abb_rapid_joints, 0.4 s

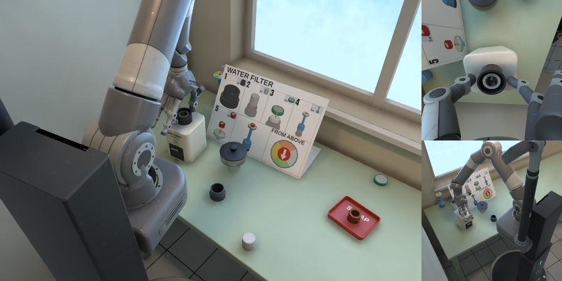R joints 3 41 27 110 -42 42 -134, 541 166 186, 0 0 -100, -97 23 0, 67, tips 0 -47 175, 30 124 157, 0 44 178, -30 125 157. Torso joints 887. Base. Camera -315 -423 993, 64 36 -68, 46 -89 -4
MoveAbsJ [3.1,41.0,27.2,110.5,-41.9,41.7,-133.5], vmax, fine, tool0;
g_MoveTo 67.5;
Set_thumb [0.0,-46.5,175.5];
Set_index [30.3,124.5,157.2];
Set_middle [0.0,44.2,177.9];
Set_ring [-30.3,124.5,157.2];
Set_torso [886.6];
Set_base [0.0,0.0,0.0];

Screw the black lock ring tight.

MoveAbsJ [3.2,40.9,27.2,110.5,-41.8,41.8,-133.6], vmax, fine, tool0;
g_MoveTo 60.2;
Set_thumb [0.0,-42.0,175.5];
Set_index [30.3,124.7,157.2];
Set_middle [0.0,39.7,177.9];
Set_ring [-30.3,124.6,157.5];
